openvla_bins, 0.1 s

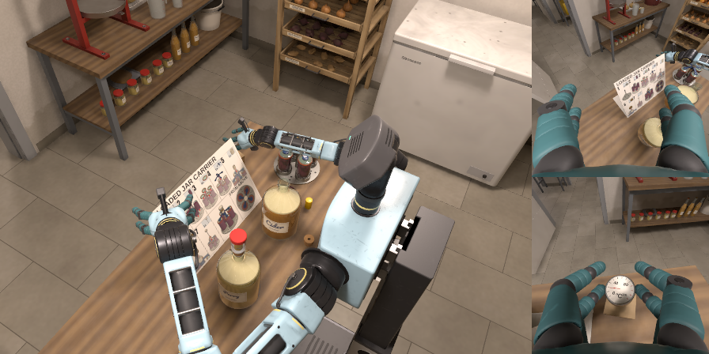R -136 -152 1803, -68 -3 74, 61 -59 53, 37, tips 19 -27 131, 19 27 131, -19 28 131, -19 -29 132. L -247 84 1092, -29 -22 93, 94 -22 24, 112, tips 19 66 131, 19 -66 131, -19 -66 131, -19 66 131. Base. Camera 2198, 4 -65 -76

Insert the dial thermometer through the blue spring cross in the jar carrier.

130 119 117 128 128 128 85 128 128 128 128 128 128 128 128 128 128 128 128 128 128 128 128 128 128 255 128 128 128 128 128 128 128 128 128 128 128 128 128 128 128
